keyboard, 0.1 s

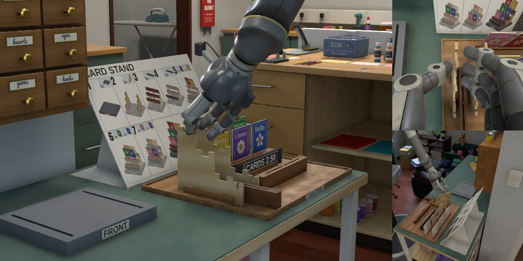R 6 281 1306, -44 76 48, 66 -9 74, 15, tips 0 -20 176, 30 18 178, 0 18 178, -30 18 178. Base. Camera 448, 0 22 98, 100 0 0

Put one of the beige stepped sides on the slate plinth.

> d1 f15 s1 x1
